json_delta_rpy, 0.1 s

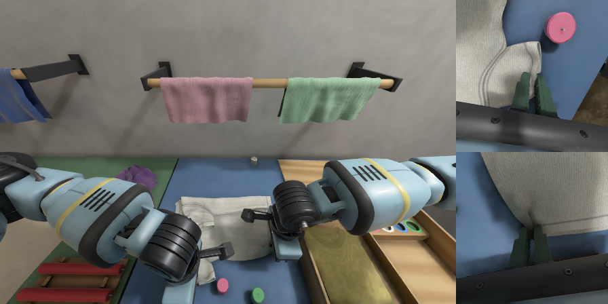R 383 -127 15, 1 0 -100, 100 -2 1, 8. L 313 85 14, 0 0 -100, -100 2 0, 9. Base. Head 0 38. Camera 214 0 481, 79 0 -61, 0 -100 0

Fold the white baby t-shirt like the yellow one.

{"right": {"position": {"x": 1.4, "y": 0.0, "z": -0.1}, "grip": 0.04}, "left": {"position": {"x": 0.4, "y": 0.2, "z": 0.0}, "rotation": {"roll": -0.1, "pitch": 0.1, "yaw": 0.3}, "grip": 0.06}}
